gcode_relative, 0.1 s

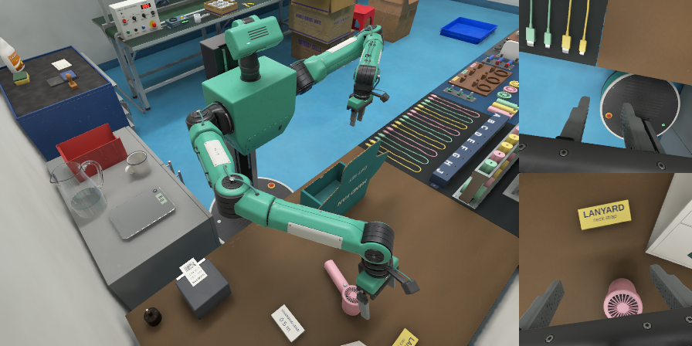R 846 -238 121, 29 0 -96, 2 -100 1, 109. L 350 319 140, 1 0 -100, 2 -100 0, 40. Base. Camera 909 -649 931, -55 43 -72, 65 76 -5

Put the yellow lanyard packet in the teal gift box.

M100 (base) 13.1 -4.0 0.1
